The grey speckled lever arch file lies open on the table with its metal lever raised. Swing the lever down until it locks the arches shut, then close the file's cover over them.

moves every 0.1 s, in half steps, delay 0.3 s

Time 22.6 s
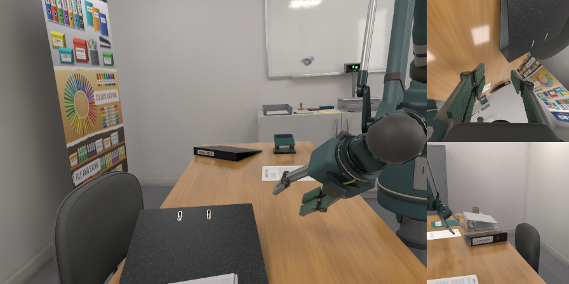C512 R547574429463559572416446502071e624403436

done
